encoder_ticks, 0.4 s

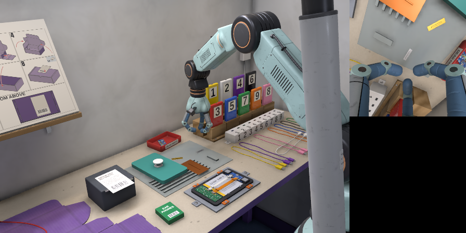R joints 14 37 77 3 57 -13, 552 -143 895, -1 0 -100, 100 -4 -1, 21, tips 0 -19 133, 16 9 132, -16 9 133. Torso joints 230. Base. Camera -255 700 1426, 69 -62 -37, -68 -73 -5
2209,2466,2928,2080,2695,1897,21,0,-19,133,16,9,132,-16,9,133,230,0,0,2048

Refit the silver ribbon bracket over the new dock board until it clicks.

2209,2534,2930,2084,2620,1895,22,0,-19,133,16,9,133,-17,10,133,230,0,0,2048
